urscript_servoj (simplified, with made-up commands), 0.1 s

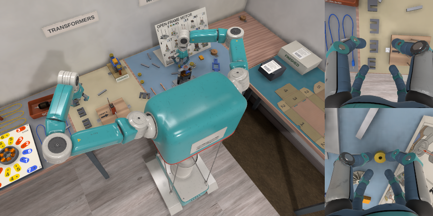R joints 80 56 -76 98 -90 82 -95, 489 -226 46, 0 1 -100, 89 -46 0, 34, tips 0 -23 123, 24 0 123, 0 24 123, -24 0 123. L joints 97 115 -79 124 -78 79 -9, 374 461 230, 32 3 -95, 73 -64 22, 60, tips 0 37 123, 37 0 123, 0 -37 123, -37 0 123. Torso joints 366. Base. Camera -385 391 1128, 47 -26 -84, -47 -88 1
right: servoj([1.4028, 0.9792, -1.3337, 1.7032, -1.5670, 1.4226, -1.6535])
right: rq_move(186)
right: set_thumb([0.000, -0.023, 0.123])
right: set_index([0.024, 0.000, 0.123])
right: set_middle([0.000, 0.024, 0.123])
right: set_ring([-0.024, 0.000, 0.123])
left: servoj([1.6985, 2.0068, -1.3856, 2.1616, -1.3615, 1.3832, -0.1583])
left: rq_move(133)
left: set_thumb([0.000, 0.037, 0.123])
left: set_index([0.037, 0.000, 0.123])
left: set_middle([0.000, -0.037, 0.123])
left: set_ring([-0.037, 0.000, 0.123])
set_torso([0.366])
set_base([0.000, 0.000, 0.0000])

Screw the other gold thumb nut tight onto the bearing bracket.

right: servoj([1.3986, 0.9720, -1.3363, 1.6937, -1.5717, 1.4181, -1.6568])
right: set_index([0.023, 0.000, 0.123])
right: set_middle([0.000, 0.025, 0.123])
right: set_ring([-0.023, 0.000, 0.123])
left: set_thumb([0.000, 0.038, 0.124])
set_base([0.000, 0.000, 0.0003])
